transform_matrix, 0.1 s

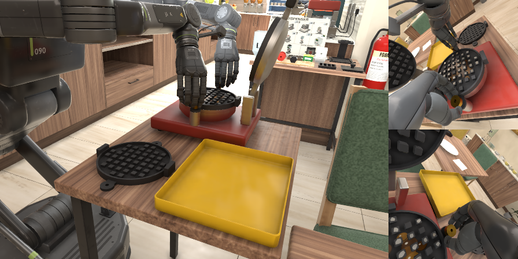R 519 73 866, 0 0 -100, 58 -81 0, 23, tips 15 27 124, 21 65 126, 4 65 125, -12 63 122, -27 66 109. L 519 281 867, 0 0 -100, -32 95 0, 22, tips 15 -27 124, 21 -65 126, 4 -63 125, -12 -64 122, -28 -66 110. Base. Camera 784 -612 1116, -33 85 -42, 92 38 5
right matrix: 0.813 0.582 0.002 0.519 0.582 -0.813 0.002 0.073 0.003 0.000 -1.000 0.866; gripper: 0.023; thumb: 0.015 0.027 0.124; index: 0.021 0.065 0.126; middle: 0.004 0.065 0.125; ring: -0.012 0.063 0.122; little: -0.027 0.066 0.109
left matrix: -0.948 -0.320 0.000 0.519 -0.320 0.948 0.000 0.281 0.000 0.000 -1.000 0.867; gripper: 0.022; thumb: 0.015 -0.027 0.124; index: 0.021 -0.065 0.126; middle: 0.004 -0.063 0.125; ring: -0.012 -0.064 0.122; little: -0.028 -0.066 0.110
base: 0.000 0.000 0.000

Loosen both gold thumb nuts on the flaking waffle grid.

right matrix: 0.853 0.522 0.003 0.519 0.522 -0.853 0.002 0.073 0.004 0.000 -1.000 0.866; gripper: 0.017; thumb: 0.015 0.035 0.122; index: 0.021 0.061 0.124; middle: 0.004 0.063 0.125; ring: -0.012 0.062 0.122; little: -0.027 0.064 0.109
left matrix: -0.968 -0.252 0.000 0.519 -0.252 0.968 -0.001 0.281 0.001 -0.001 -1.000 0.867; gripper: 0.007; thumb: 0.016 -0.035 0.122; index: 0.021 -0.060 0.124; ring: -0.012 -0.060 0.122; little: -0.028 -0.062 0.110
